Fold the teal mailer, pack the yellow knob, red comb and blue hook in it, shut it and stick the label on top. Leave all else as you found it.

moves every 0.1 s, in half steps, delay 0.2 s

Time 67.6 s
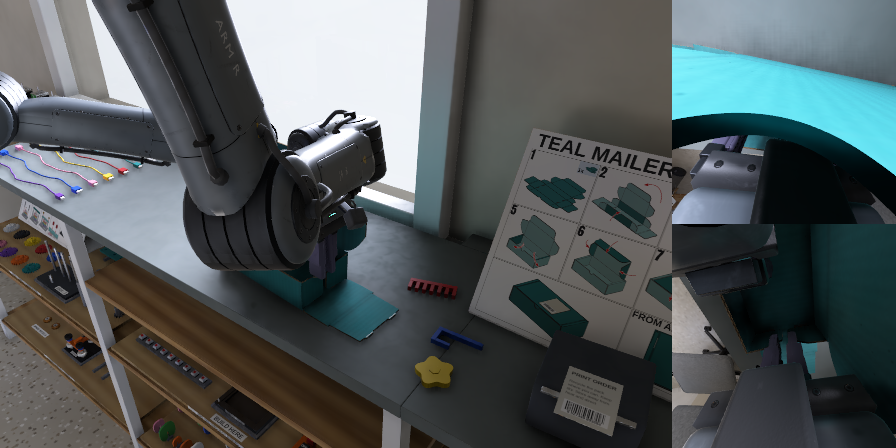C531 R493630425500600500568500573012e482556346 L465632447500600500573500432083e382557419

L454502555500500502474
L465530541
L480550525
L491556511
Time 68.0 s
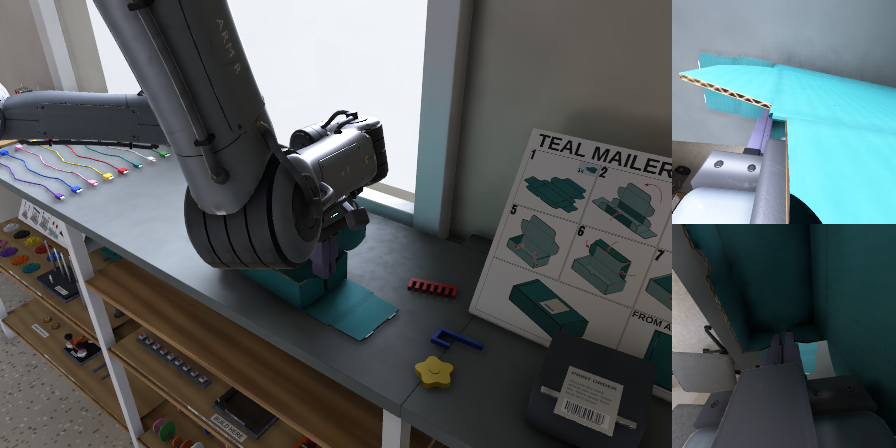C531 R493630425500600500568500573006e482555346 L457627457500600500573500432027e376557420

L498548504
L500530500
hold
hold
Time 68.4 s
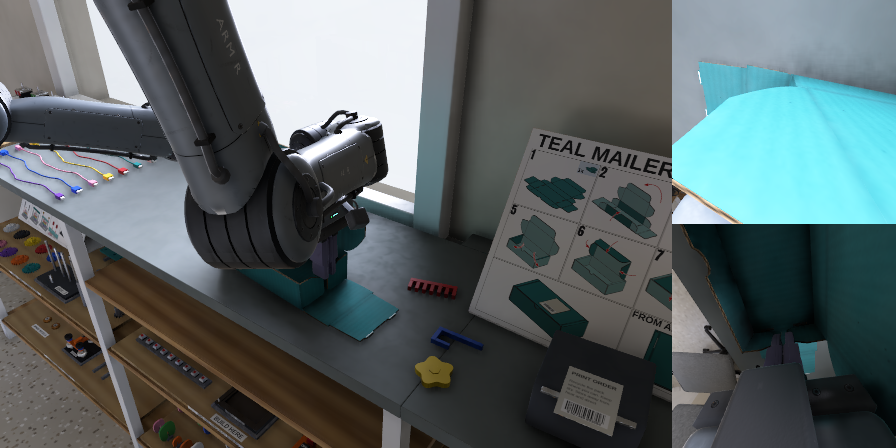C531 R493630425500600500568500573006e482555346 L454638460499600500573500432027e378557420

hold
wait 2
L502502500
hold
L502500500
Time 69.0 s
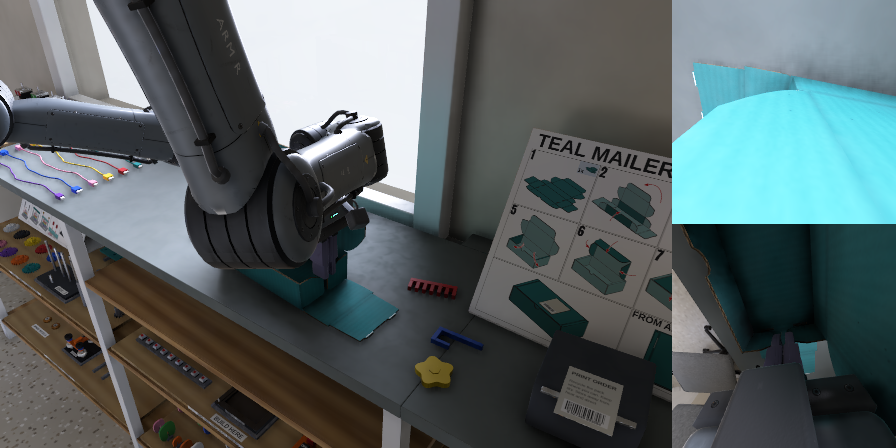C531 R493630425500600500568500573006e482555346 L454639460500600500573500432027e378557420

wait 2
L500506500500500498497
L500510498500498498500
L500508498
hold
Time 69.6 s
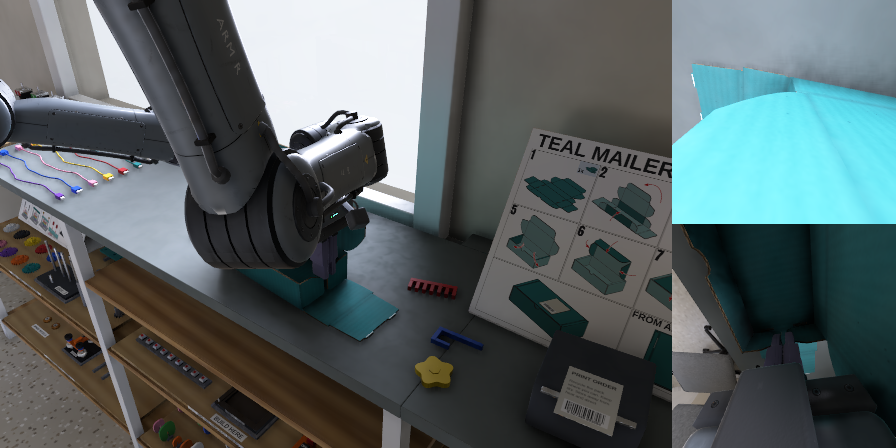C531 R493630425500600500568500573006e482555346 L455640460500600500573500432027e379557420

L500502500500500500492
hold
L498500500498500500493
hold
